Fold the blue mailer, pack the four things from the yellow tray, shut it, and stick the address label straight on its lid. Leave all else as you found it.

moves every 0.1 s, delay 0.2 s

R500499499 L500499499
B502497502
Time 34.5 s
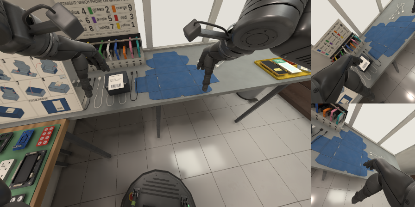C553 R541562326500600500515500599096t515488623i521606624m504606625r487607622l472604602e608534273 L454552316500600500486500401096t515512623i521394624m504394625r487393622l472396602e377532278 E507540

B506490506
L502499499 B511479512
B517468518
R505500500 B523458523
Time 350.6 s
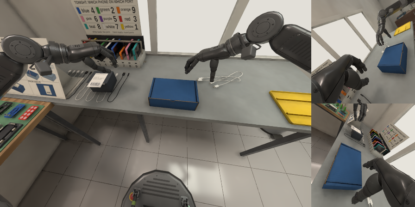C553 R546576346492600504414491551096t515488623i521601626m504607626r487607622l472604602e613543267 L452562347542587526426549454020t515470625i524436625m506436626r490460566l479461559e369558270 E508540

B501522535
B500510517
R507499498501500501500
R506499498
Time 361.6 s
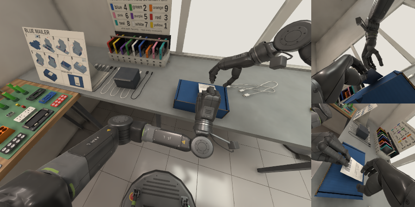C553 R568582339500600500418500557036t515521624i521572625m504572625r487573622l473575609e620545258 L554584324530532590490595469000t515458624i524446625m506447626r490457556l478459551e460599294 E508540

R485509503e495500507
R491505501
hold
L499498499500500500500
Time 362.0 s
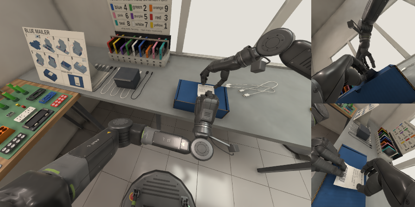C553 R561586341500600500418500557036t515521624i521572625m504572625r487573622l473575609e618546262 L554589323529541587487591462000t515458624i524446625m506447626r490457556l478459551e460601293 E508540

hold
hold
R499507499 L499498500t500496498i499503499m500503498
R499515499 L499497500t499500500i500501500m500501500
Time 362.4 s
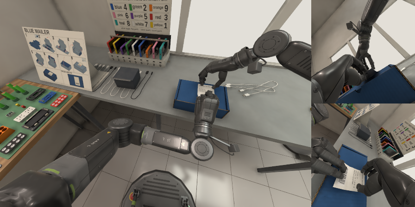C553 R560586341500600500417500557036t515521624i521572625m504572625r487573622l473575609e618545262 L554588323529541587487591461000t515458624i524446625m506447626r490457556l478459551e460601293 E508540

R499518499 Lt500501500i500499500m500499500
R499512500 L499497500t500502500i500498500m500498500
R499507499 L499496500t500502500i500497500m500497500
R500506499 Lt500502500i500496500m500497500
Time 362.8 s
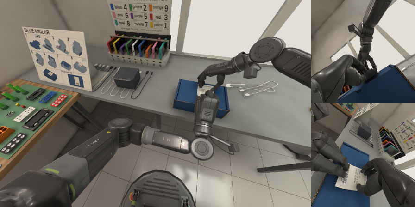C553 R560591341499600500418500557036t515521624i521572625m504572625r487573622l473575609e618547262 L554588323529541587487591461000t515460624i523446625m506447626r490457556l478459551e460601293 E508540

R500506499t500505500i500498500 Lt500507499i500492500m500492499r500502504l500500502
Rt500510499i500496500m500498500 L500498499t499507499i500494500l500501503
Rt500512498i500495499 Lt499506499i500497501m500495500r500502507l501502506
Lt499503499l500501504
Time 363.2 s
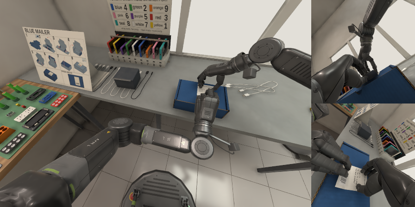C553 R560591341500600500418500557036t515521624i521572625m504572625r487573622l473575609e618548263 L554588324529541587487591461012t516467625i523440625m506441625r490458558l478459552e460601293 E508540

Rt500503499
Rt500497501i500499501m500501501 Lr500500502l500500502
Rt500495501i500501501m500502501 Lr500500502
Rt500494502 L499498498496500502500t500500501r500500502
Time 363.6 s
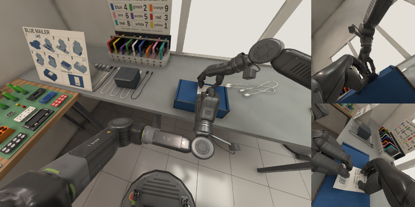C553 R559591342499600501417499556023t515531622i521569624m504569624r487573622l473575609e618548262 L554587324529541587487591461018t515471624i523438626m506437625r490459563l478460556e461601293 E508540

Rt500494501i500501500 L499495498488500504500i500499500r500500502l501500502e504494503
Ri500501500m500502501 L498493498482500505500t500499501e507486508
L498491498480500506500e509479513
Ri500502501 L498492494481500506500t499497500e509478513
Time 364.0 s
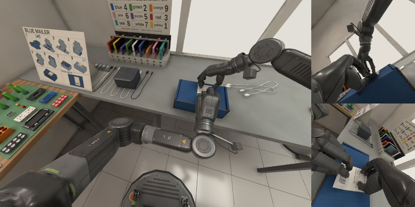C553 R560591342499600501418499557026t516529623i521570625m504570624r487573622l473575609e618548262 L554587324527549583484587454020t515472625i523438626m506438625r490459566l479461559e461601293 E508540

Rt499495501 L497492490484500505500t499496499e509478512
L497492489486500504500e508480510
L497493490489500503500e506484508
L498494492493501502500e505489505
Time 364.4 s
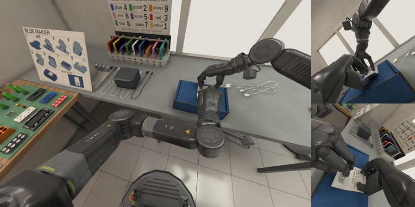C553 R559591341499600500417499556030t517525624i521570625m505570625r487573622l473575609e618548262 L553586322523568570479573435018t515471625i523437626m506438625r490459566l479461559e464593298 E508540

L498498497496500501500e502495503
Lt500501500
hold
hold
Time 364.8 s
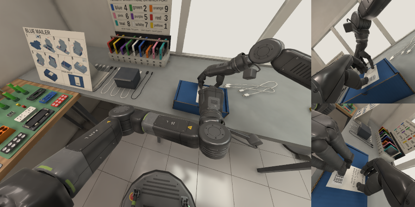C553 R560591342499600501418499557030t517525624i521570625m504570625r487573622l473575609e618548263 L553585320521574564476567430016t515468624i523437626m506438625r490459566l479461559e466589300 E508540

hold
hold
hold
L500500501
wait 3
R500497499 L485495498t500503500i500498500m500497500e489493507
